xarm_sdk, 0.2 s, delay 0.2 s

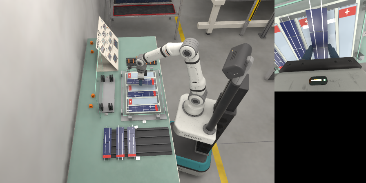R 496 -55 68, 0 2 -100, 24 -97 -2, 51. Base. Camera 203 972 1322, 18 -58 -79, -95 -30 0
arm.set_servo_cartesian([496.0, -55.3, 68.4, -179.1, -0.4, 14.0])
arm.set_gripper_position(397)
base.move(0.0, 0.0, 0.0)

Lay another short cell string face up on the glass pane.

arm.set_servo_cartesian([508.6, -92.2, 67.9, -179.6, -0.3, 20.5])
arm.set_gripper_position(368)
base.move(0.2, 0.0, 0.0)
